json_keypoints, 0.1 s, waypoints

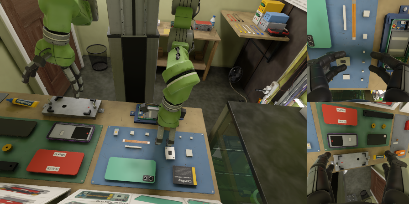R 356 -276 202, 6 -33 -94, -19 -93 31, 126, tips 18 -74 147, 18 74 147, -18 74 147, -18 -74 147. L 474 67 55, -3 -7 -100, -98 20 1, 53, tips 18 35 134, 18 -34 133, -18 -35 134, -18 35 134. Base. Camera 797 -47 550, -69 15 -71, 14 99 7
{"right": {"points": [348.7, -236.4, 315.1, 369.1, -208.0, 179.0, 341.9, -344.0, 225.0], "thumb": [18.4, -73.9, 146.6], "index": [18.4, 73.8, 146.7], "middle": [-18.4, 73.8, 146.7], "ring": [-18.4, -73.8, 146.7]}, "left": {"points": [476.6, 75.3, 175.1, 437.7, 74.0, 55.8, 509.4, 59.4, 55.0], "thumb": [18.4, 34.7, 133.9], "index": [18.4, -34.4, 133.4], "middle": [-18.4, -34.8, 134.0], "ring": [-18.4, 34.9, 133.6]}, "base": [0.0, 0.0, 0.000]}

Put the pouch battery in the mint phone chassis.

{"right": {"points": [347.9, -236.2, 315.2, 368.3, -207.8, 179.1, 341.0, -343.8, 225.1], "thumb": [18.4, -73.8, 146.7], "index": [18.4, 73.6, 146.7], "middle": [-18.4, 73.6, 146.7], "ring": [-18.4, -73.6, 146.7]}, "left": {"points": [518.7, 83.5, 174.1, 483.5, 96.6, 54.4, 555.2, 81.8, 54.1], "thumb": [18.4, 34.8, 133.9], "index": [18.4, -34.7, 133.5], "middle": [-18.4, -35.1, 134.3], "ring": [-18.4, 35.4, 133.7]}, "base": [-0.3, 0.3, 0.000]}
